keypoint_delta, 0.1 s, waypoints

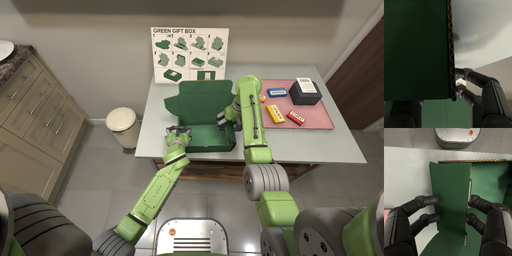R 166 672 436, -11 99 0, -99 -11 -2, 28, tips 19 -22 130, 18 21 131, -18 22 131, -18 -22 130. L -62 703 440, -3 55 83, -100 -5 -1, 5, tips 18 10 130, 18 -12 128, -18 -7 129, -18 4 129. Base. Head 0 57. Camera 764, 0 84 54, 100 0 0

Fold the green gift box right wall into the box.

R546490500496500499505500500t499501500i500498500m500500500r500501500 L499512501503504498493504498t500484489i500516489m500526483r500477483 B500501500 E501499
